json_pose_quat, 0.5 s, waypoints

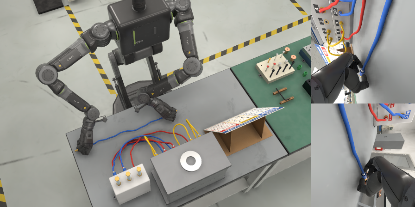R 373 -538 1, -1 -71 -71, 100 -2 1, 10, tips 17 29 106, 17 65 107, 7 43 74, -10 40 66, -21 39 59. L 383 12 1, -5 70 -71, -100 -8 -1, 11, tips 17 -29 106, 17 -66 108, 7 -43 74, -10 -40 66, -21 -39 60. Base. Camera 1174 -445 1745, -44 20 -87, 42 91 -1
{"right": {"position": [0.373, -0.538, 0.001], "rotation": [0.270, 0.661, 0.645, -0.272], "gripper": 0.010, "thumb": [0.017, 0.029, 0.106], "index": [0.017, 0.065, 0.107], "middle": [0.007, 0.043, 0.074], "ring": [-0.010, 0.040, 0.066], "little": [-0.021, 0.039, 0.059]}, "left": {"position": [0.383, 0.012, 0.001], "rotation": [0.262, -0.679, 0.627, 0.279], "gripper": 0.011, "thumb": [0.017, -0.029, 0.106], "index": [0.017, -0.066, 0.108], "middle": [0.007, -0.043, 0.074], "ring": [-0.010, -0.040, 0.066], "little": [-0.021, -0.039, 0.060]}, "base": [0.000, 0.000, 0.000]}

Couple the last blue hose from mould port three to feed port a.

{"right": {"position": [0.373, -0.538, 0.002], "rotation": [0.269, 0.661, 0.645, -0.273], "gripper": 0.003, "thumb": [0.018, 0.032, 0.106], "index": [0.018, 0.058, 0.107], "middle": [0.007, 0.044, 0.075], "ring": [-0.010, 0.040, 0.065], "little": [-0.021, 0.040, 0.059]}, "left": {"position": [0.383, 0.013, 0.001], "rotation": [0.261, -0.678, 0.627, 0.280], "gripper": 0.002, "thumb": [0.017, -0.032, 0.106], "index": [0.018, -0.058, 0.108], "little": [-0.021, -0.039, 0.059]}}
